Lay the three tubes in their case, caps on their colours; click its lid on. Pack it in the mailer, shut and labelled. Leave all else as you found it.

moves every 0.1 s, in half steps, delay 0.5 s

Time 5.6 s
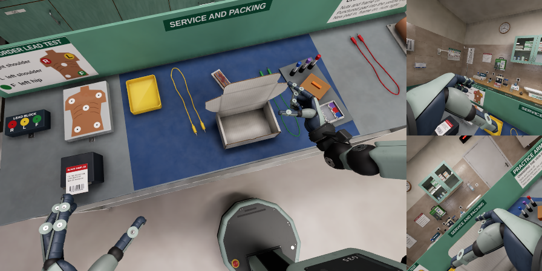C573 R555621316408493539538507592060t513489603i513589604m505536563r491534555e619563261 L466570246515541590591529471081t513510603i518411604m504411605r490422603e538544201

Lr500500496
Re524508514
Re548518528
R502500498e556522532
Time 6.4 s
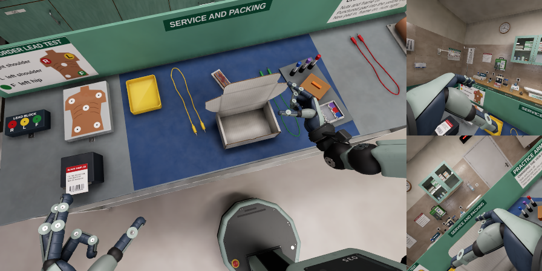C573 R555621316408493539538507592060t513489603i513589604m505536563r491534555e621563262 L466570246515541590591529471081t513511603i520411604m505411605r492467556e538544201

R500498496e536534522
R500498496500498500500e534538522
R500498496e532542522
R500498496502498500500e530548522
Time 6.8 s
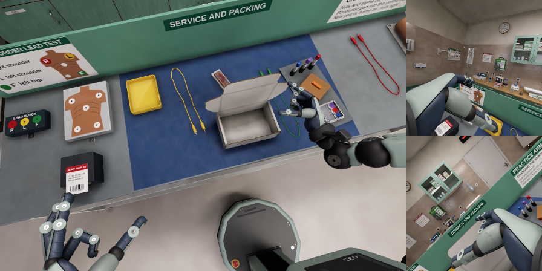C573 R555621316408493539539508592060t513489603i513589604m505536563r491534555e633569269 L466570246515541590591529471081t513511603i520411604m505411605r492467556e538544201

Re528554520
R506498502504498496500t500503501i500492502e526538512
R516504506506496486500t500507501i500489501e522508498
R530514514510492472500t500510501i500487501e528480484
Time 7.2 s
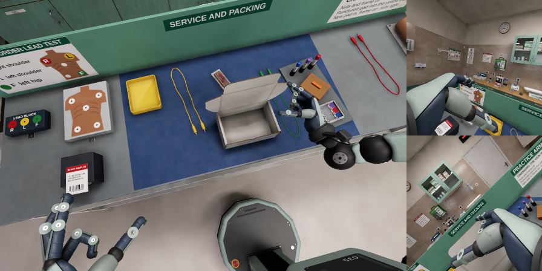C573 R555621316408493539539508592060t513489603i513589604m505536563r491534555e642577274 L466570246515541590591529471081t513511603i520411604m505411605r492467556e538544201

R548522524516488454500t500510500i500489500e540468472
R562530530520486442500t500510500i500490500
R570534533522486438500t500510500i500490500
R566536535522484438500t500511500i500489500
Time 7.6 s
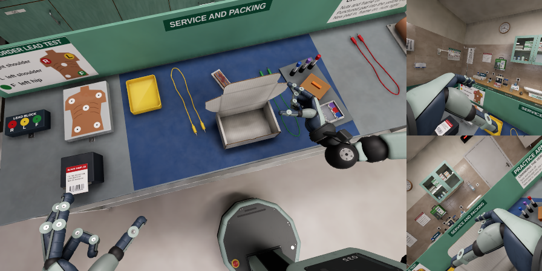C573 R556622316408494538538507592059t513490603i513587604m505536563r491534555e649587278 L466570246515541590591529471081t513511603i520411604m505411605r492467556e538545201

R562534538521484436500t500511500i500495500
R556536542521484434500t500510500i500495500
R550538544521486436500t500501500i500495499
R546540546521486436500t501512498i502483496m500500498r500500498
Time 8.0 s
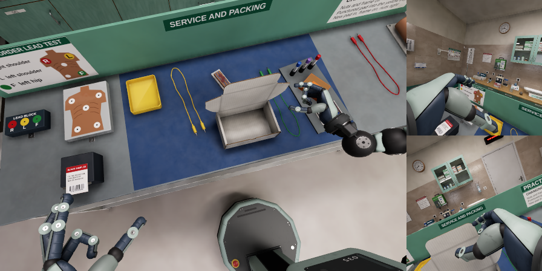C573 R567628322408524531527482595036t513504604i513569605m505536563r491534555e657582273 L466570246515541590591529471081t513511603i520411604m505411605r492467556e538544201

R542540550521484436500t500501500i500499500m500501500r501500500
R536540554521484436500t500502500i500501501r500500501
R532544556521484434500i499508502m500500501r500500501
R530544558521484436500
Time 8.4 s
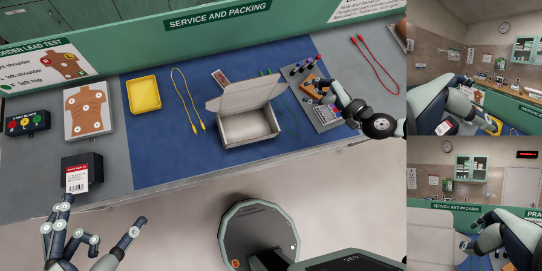C573 R580637331425560528502460591020t513516605i513561605m505536563r491534555e662576267 L466570246515541590591529471081t513511603i520411604m505411605r492467556e538544201

R530544558521486436500
R528546558523486436500
R524548558523484436500
R516548556522484438500
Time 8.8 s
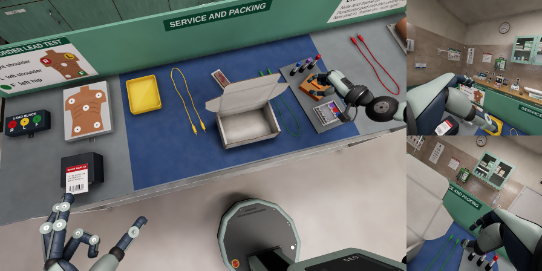C573 R590647343456584533470452582014t513520604i513556605m505537562r492534555e655573268 L466570246515541590591529471081t513511603i520411604m505411605r492467556e538544201

R504550558522486438500
R490550556522486438500
R478550556522486438500
R476544546518488448500
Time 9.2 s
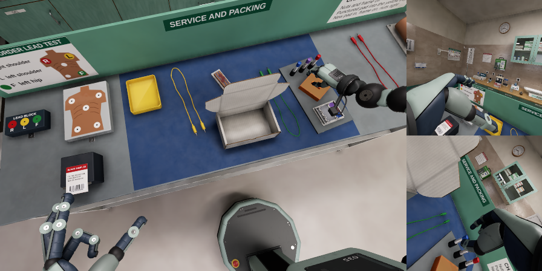C573 R597658356495589545440461570016t513520604i513560606m505537562r492534556e641575273 L466570246515541590591529471081t513511603i520411604m505411605r492467556e538544201

R482530530514492464500
R492516516508494480500
R500504504504498492500
hold
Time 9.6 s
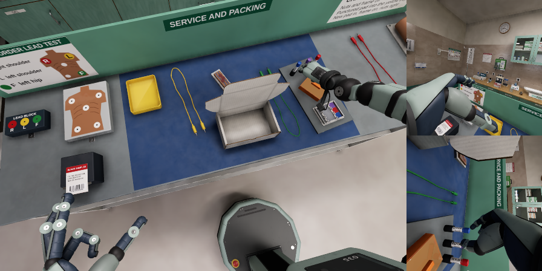C573 R598668370528575560419485557016t513520604i513560606m505537562r492534556e623584278 L466570246515541590591529471081t513511603i520411604m505411605r492467556e538544201

hold
hold
hold
hold
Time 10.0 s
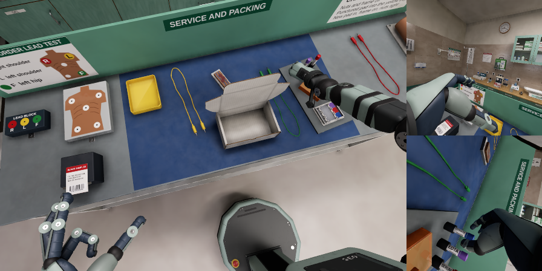C573 R595674376540562567414500551016t513520604i513560606m505537562r492534556e612596280 L466570246515541590591529471081t513511603i520411604m505411605r492467556e538544201

hold
R504498498
hold
hold
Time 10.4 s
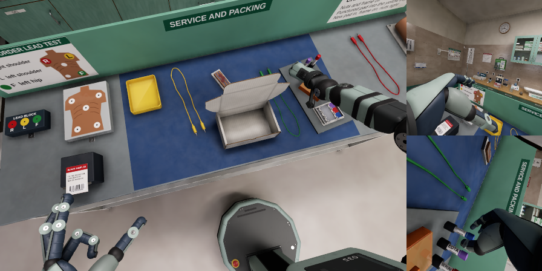C573 R595674376541561568414500552016t513520604i513560606m505537562r492534556e611596280 L466570246515541590591529471081t513511603i520411604m505411605r492467556e538544201

hold
R502504504t500502500i500497499
R504510512t500507499i500492498m500500499r500500499
R504516520t500501500i500498500m501500500r500499500
R504520524500502500500i499501500m500500501r500500501
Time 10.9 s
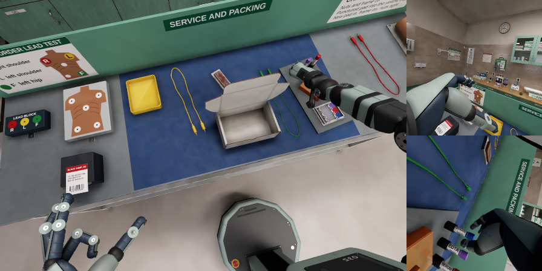C573 R596674376541561568414500552016t513520604i513560606m505537562r492534556e612596280 L466570246515541590591529471081t513511603i520411604m505411605r492467556e538544201

R506520522m500500501r500500501
R504514516
hold
hold
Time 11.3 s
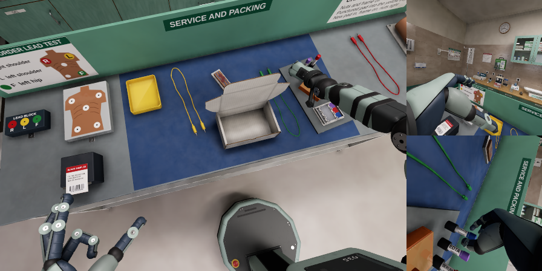C573 R596675378541561568414500552010t513523604i513555604m505536562r492534555e612598281 L466570246515541590591529471081t513511603i520411604m505411605r492467556e538544201

R502498496
hold
Rt499504500i500498500
Rt499505500i500497500
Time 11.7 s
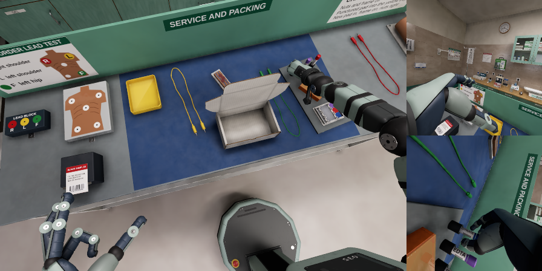C573 R596679383541562567415500552013t513521604i512557605m505536563r492534556e613606283 L466570246515541590591529471081t513511603i520411604m505411605r492467556e538544201

Rt500505500
Rt500504500i500497500
Rt500504500i500497500
Rt500504500i500497500
Rt500504500i500497500
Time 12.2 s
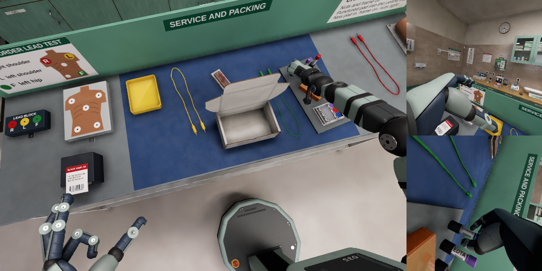C573 R596679383541561567415500552012t513522604i512557605m505536563r492534556e613607283 L466570246515541590591529471081t513511603i520411604m505411605r492467556e538544201

Rt500504500i500496500
Rt500502499i500498499m500500499r500500499
Rt501506498i501494498m500500498r500500498
Rt501510496i501490496m500500497r500500497
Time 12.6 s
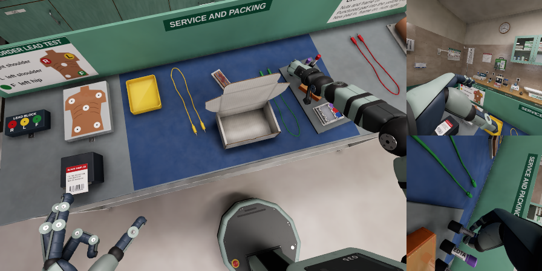C573 R596679383541561567415500552005t513528604i513553605m505536563r492534556e613607283 L466570246515541590591529471081t513511603i520411604m505411605r492467556e538544201

hold
Rt501510497i502490497m500500497r500500498
Rr500500498
Rm500500497r500500498
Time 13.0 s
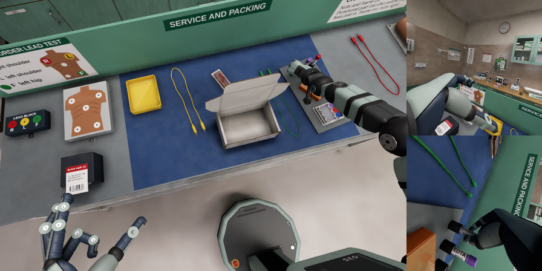C573 R596679383541561567415500552002t512530605i513552605m505537563r492534556e613607283 L466570246515541590591529471081t513511603i520411604m505411605r492467556e538544201

Rr500500498
hold
R502490498m500500497r500500498
R502476498
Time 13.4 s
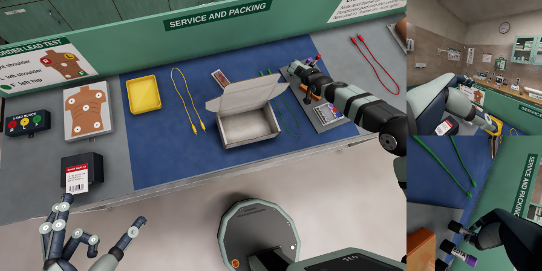C573 R596679383541561567415500552000t513531604i513551605m505537559r492534552e613607283 L466570246515541590591529471081t513511603i520411604m505411605r492467556e538544201

R502456498
R502440498500500502500m500501498r500501498
R512440482492504510500
R532450458478512524500
R550466438468518536500
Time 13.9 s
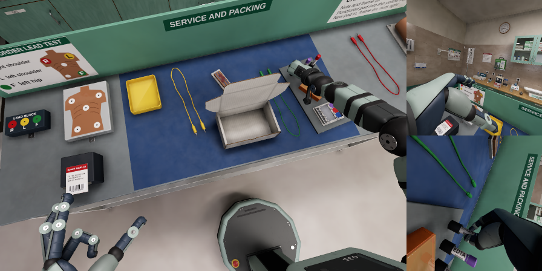C573 R596679383541562567415500552000t513531604i514551605m506537556r492534550e613606283 L466570246515541590591529471081t513511603i520411604m505411605r492467556e538544201

R559482426462522544500r500501499e586432483
R561494420460524548500e600448483
R561502420460522548500
R563508417458522548500
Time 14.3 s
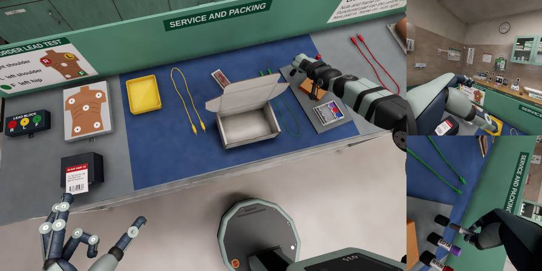C573 R597669382540564565415499553001t513531604i514551605m506538553r492535548e614597281 L466570246515541590591529471081t513511603i520411604m505411605r492467556e538544201

R563512419458522548500
R561514420460524548500
R561518420460524548500
R559530426458522548500
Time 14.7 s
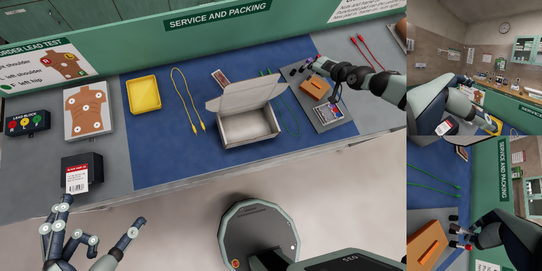C573 R608665366525588540426490567001t513531604i514551605m506538553r492536547e631581277 L466570246515541590591529471081t513511603i520411604m505411605r492467556e538544201

R553546434460522546500
R544550446466518538500
R528540464476512526500
R514522480486508516500
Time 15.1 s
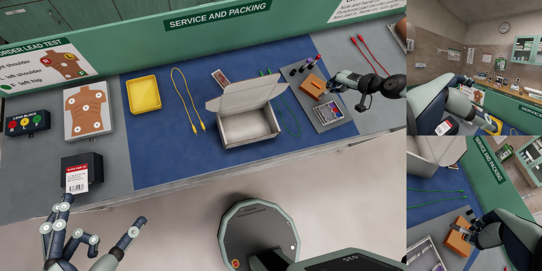C573 R621668348494599510443489581001t513531604i514551605m506538553r492536547e653578272 L466570246515541590591529471081t513511603i520411604m505411605r492467556e538544201

R504508490
hold
hold
hold
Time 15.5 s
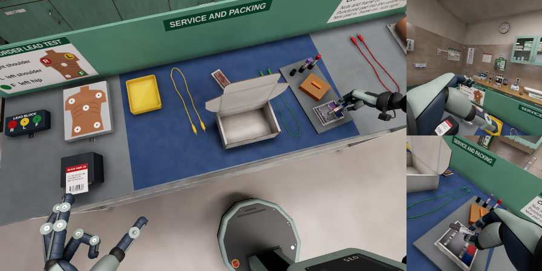C573 R631676334461591486459497591001t513531604i514551605m506538553r492536547e673587267 L467570246515541590591530471081t513511603i520411604m505411605r492467556e538544201

Rt502510497r500501500
hold
hold
hold
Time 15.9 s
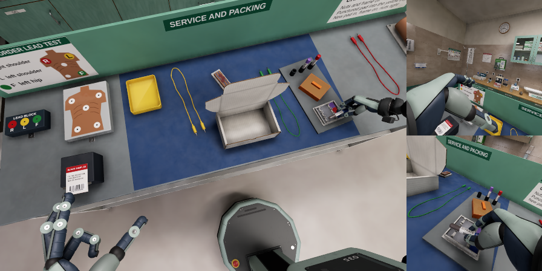C573 R633679331454587481463500593001t513531604i514551605m506538553r492536547e676591266 L466570246515541590591529471081t513511603i520411604m505411605r492467556e538544201

hold
R496496498
R494496498
hold
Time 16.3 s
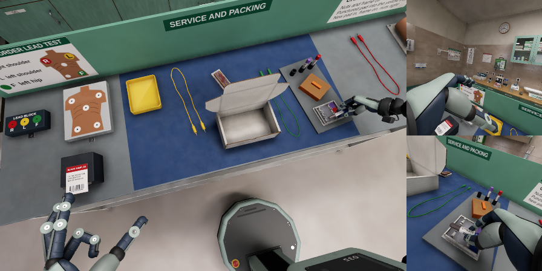C573 R633680331455587482463500593001t513531604i514551605m506538553r492537546e676591266 L467570246515541590591529471081t513511603i520411604m505411605r492467556e538544201

hold
hold
R500506498
R500516498
R500524500502502498500
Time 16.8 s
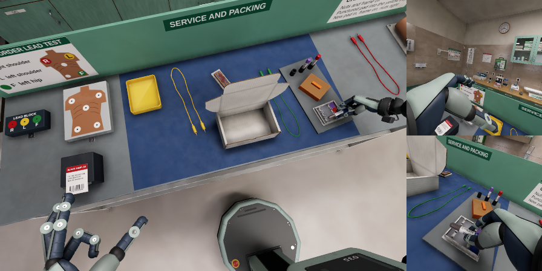C573 R633679331455587482463500593001t513531604i514551605m506538553r492537546e676591266 L467570246515541590591530471081t513511603i520411604m505411605r492467556e538544201

R500526500
R500520498
R500514498
R500506498
Rt501507498i501492498
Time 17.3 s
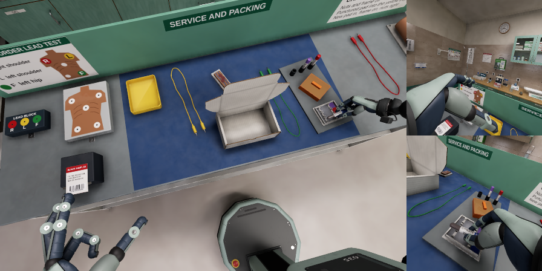C573 R633681331455587482463500593001t513531604i514551605m506538553r492537546e676592267 L467570246515541590591530471081t513511603i520411604m505411605r492467556e538544201

Rt500502499i500497499
Rt500499500i500501500
hold
Ri500501500
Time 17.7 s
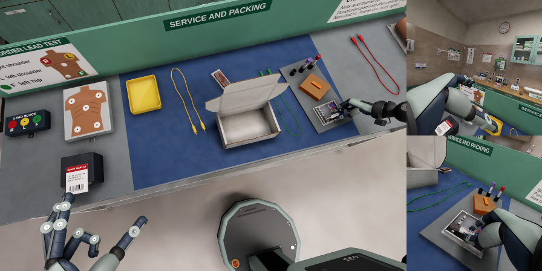C573 R633686331455588482463500593001t513531604i514551605m506538553r492537546e675595269 L467570246515542590591529471081t513511603i520411604m505411605r492467556e538544201

Rt500499500i500501500
Rt500498500i500502500
hold
Rt500496500m500499503r500499502
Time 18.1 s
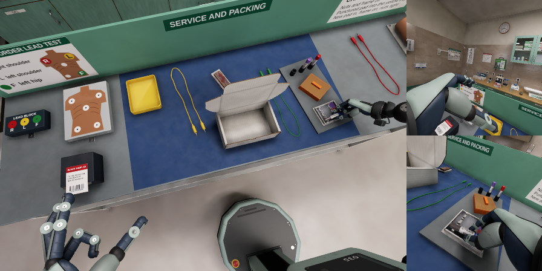C573 R633686331455588483463500593002t513530604i513552605m506538553r492537546e675595269 L467570246515541590591529471081t513511603i520411604m505411605r492467556e538544201

Ri499500500m500500505r500499504
Ri499499500m500500505r500499504
Rm500501504r500499505
Rm500500502r500499504
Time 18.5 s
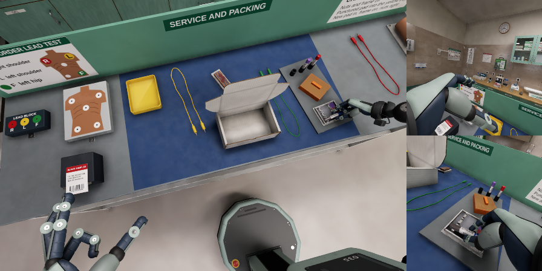C573 R633686331455588483463500593004t513529604i514554605m506538553r492537546e675595269 L467570246515541590591529471081t513511603i520411604m505411605r492467556e538544201

Rm500500502r500499504
hold
R498496498m500500502
R498484498
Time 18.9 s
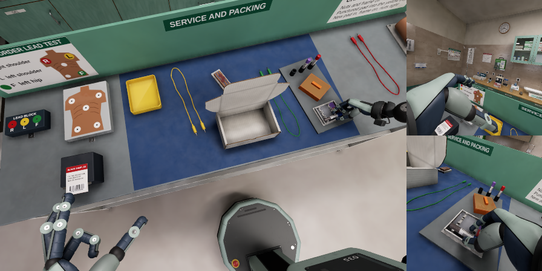C573 R633686331455588483463500593008t513525604i513555605m506537557r492535550e675595269 L467570246515541590591529471081t513511603i520411604m505411605r492467556e538544201

R496466500502500496500t500498500i500502500
R488444516512496484500t500494500i500505500m500500501 L498500496
R478430536522490470500i500505500
R466432550530484458500
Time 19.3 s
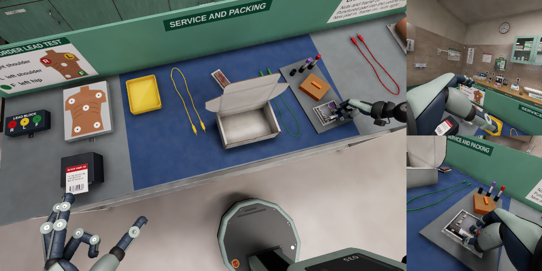C573 R633686331455588483463500593008t513525604i513554605m506537560r492534555e675595269 L467570246515541590591529471081t513511603i520411604m505411605r492467556e538544201

R456442560534482450500m500499501
R449464566536482448500
R441480570538482448500
R437494573536482448500
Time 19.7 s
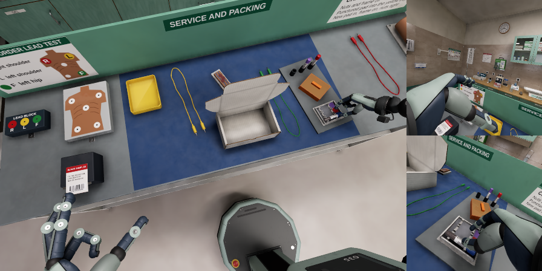C573 R632678334462592487461497592013t513522604i513557605m506537562r492534555e673590268 L467570246515541590591530471081t513511603i520411604m505411605r492467556e538544201

R435500573536482450500
R433504573538482450500
R437508571538482450500
R445518572536482450500
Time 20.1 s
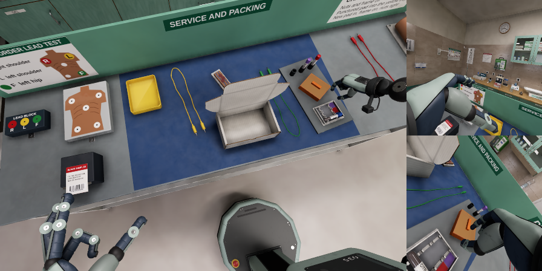C573 R623668349498600509448491585016t513519604i513559605m506537563r492534555e655577271 L466570246515541590591529471081t513511603i520411604m505411605r492467556e538544201

R457526568534484452500
R472524552528488464500
R484518534518492476500
R496508516510496488500
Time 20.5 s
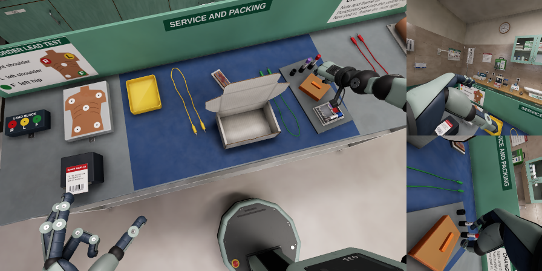C573 R610668366531588537434492574016t513519604i513559605m506536563r492534555e629581277 L466570246515541590591529471081t513511603i520411604m505411605r492467556e538544201

hold
R504498498
hold
hold
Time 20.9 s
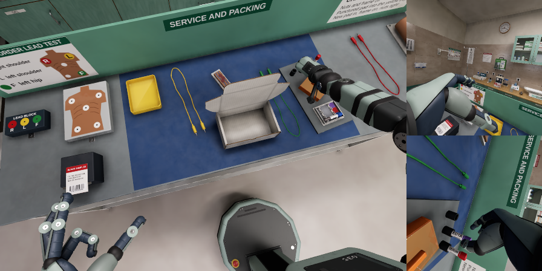C573 R602672380550565558425499566016t513519604i513559605m506536563r492534555e611596280 L466570246515542590591529471081t513511603i520411604m505411605r492467556e538544201

hold
hold
R504500496
R506500496
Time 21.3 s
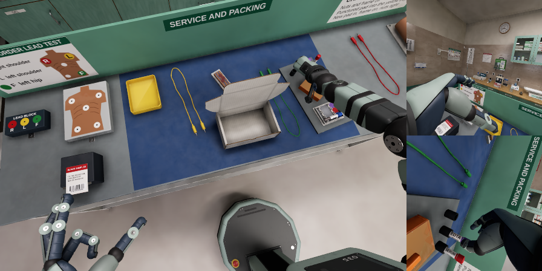C573 R601673381551561560424500565016t513519604i513559605m506536563r492534555e609600281 L466570246515541590591529471081t513511603i520411604m505411605r492467556e538544201

hold
hold
hold
R506504506t500502500i500498500
R514512512t500507499i501493499m500500498r500500499
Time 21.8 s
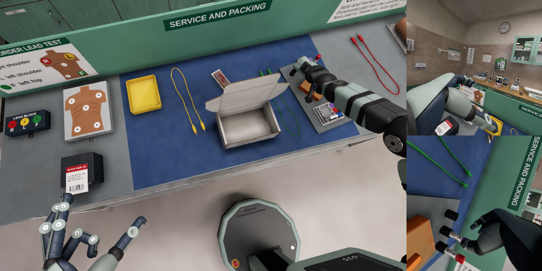C573 R601673381551561560424500565016t513519604i513559605m506536563r492534555e609601281 L466570246515541590591529471081t513511603i520411604m505411605r492467556e538544201

R520522518t500502500i500498500m499500500r500499500
R522524522t500499500i500501500r500500501
R518522520m500500501r500500501
R516516514
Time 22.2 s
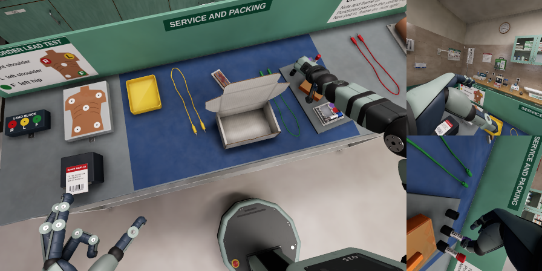C573 R602673381551561560424500565016t513519604i513559605m506536563r492534555e610600281 L466570246515541590591529471081t513511603i520411604m505411605r492467556e538544201

R510508506
hold
R500498496498500500500
Rt500501500i500499500
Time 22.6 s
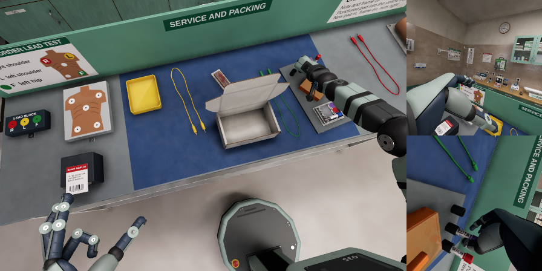C573 R606678386551561560424500565012t513522604i513557605m505536562r492534555e612607283 L466570246515541590591529471081t513511603i520411604m505411605r492467556e538544201

Rt500505500i500496500
hold
Rt500504500i500496500
Rt500503500i500495500
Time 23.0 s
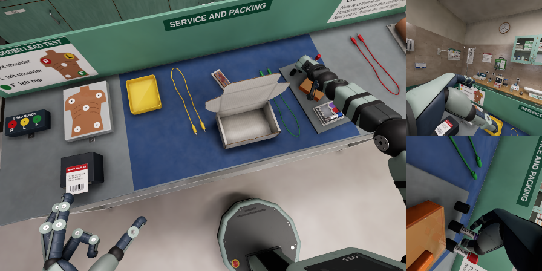C573 R607680387551561560424500565014t513521604i513558605m505536563r492534556e614612284 L466570246515541590591529471081t513511603i520411604m505411605r492467556e538544201

Rt500503500
Rt499504500i500495500
Ri501495500
Rt500501499i500498499
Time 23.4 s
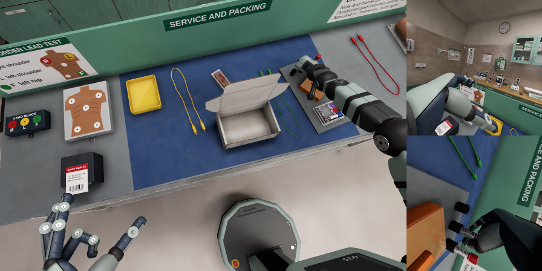C573 R607680387551562559424501565008t513525604i513554605m505536563r492534556e614612284 L466570246515541590591529471081t513511603i520411604m505411605r492467556e538544201

R502498498t501505498i501494497m500500499r500500499
Rt501510497i501491496m500500497r500500497
Rt501511497i502490497
Rm500500497r500500498
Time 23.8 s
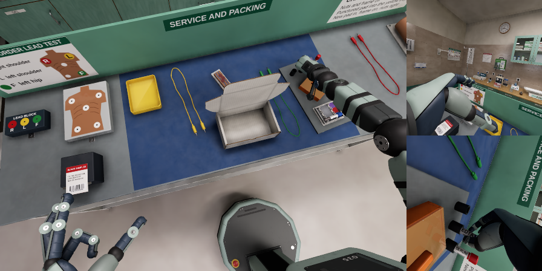C573 R607680387551562559424501565003t513528605i513550606m505536563r492534556e614612284 L466570246515541590591529471081t513511603i520411604m505411605r492467556e538544201

Rm500500497r500500498
Ri501490496r500500498
Rm500500497r500500498
hold
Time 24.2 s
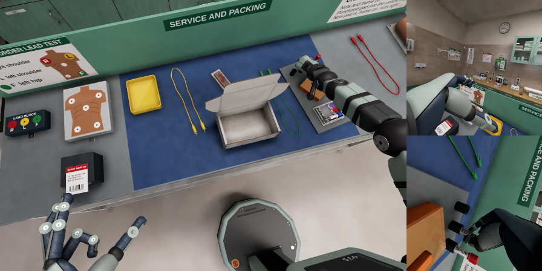C573 R607680387551562559424501565002t513528604i513549605m506537561r492534554e614612284 L466570246515541590591529471081t513511603i520411604m505411605r492467556e538544201

R502496498m500500497r500500498
R502482498
R500466498
R500450496m500501498r500501498
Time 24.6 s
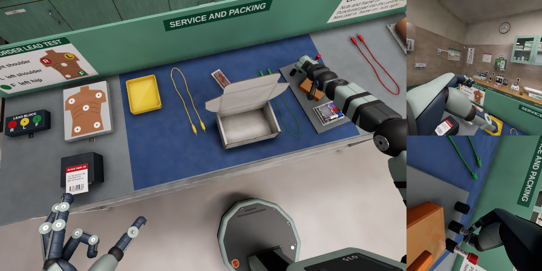C573 R607680387551562559424501565001t513529604i513549605m506537557r492534551e614612284 L466570246515541590591529471081t513511603i520411604m505411605r492467556e538544201

R504442492498500504500
R514446474488506518500
R526458454476512532500
R536470438470516544500t502510497r500501499
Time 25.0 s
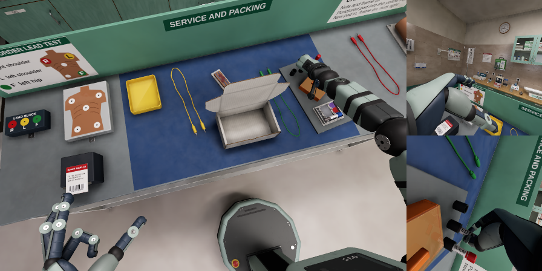C573 R607678388551562559424500565001t513529604i513549605m506537554r492534549e614611284 L466570246515541590591529471081t513511603i520411604m505411605r492467556e538544201

R539484432466518550500e586438487
R539498430464518552500
R539506430462518552500
R539510428462518550500
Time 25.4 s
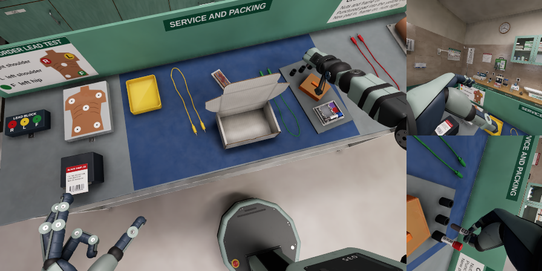C573 R609667384547569554426498567002t513529604i513549605m506538553r492535547e615600282 L466570246515541590591529471081t513511603i520411604m505411605r492467556e538544201

R537512430462518550500
R535520434464518552500
R536530438464518552500
R536542442464516550500
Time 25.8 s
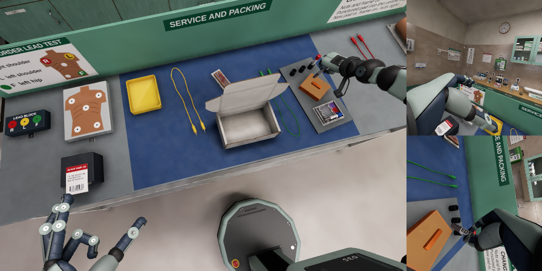C573 R616666369522593529438491578002t513529604i513548605m506538553r492536547e632585279 L466570246515541590591529471081t513511603i520411604m505411605r492467556e538545201

R532548448466516546500
R524538462474512534500
R514524474484508522500
R504510486492504512500
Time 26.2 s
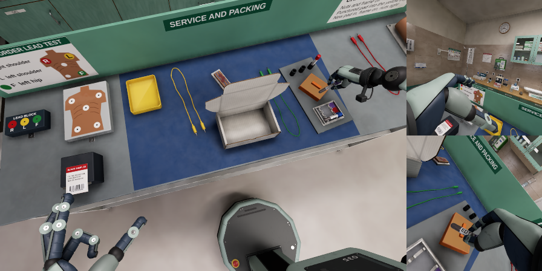C573 R623670354487599501452492587002t513529604i513548605m506538553r492536547e652584275 L466570246515541590591529471081t513511603i520411604m505411605r492467556e538545201

hold
R498498498
hold
hold
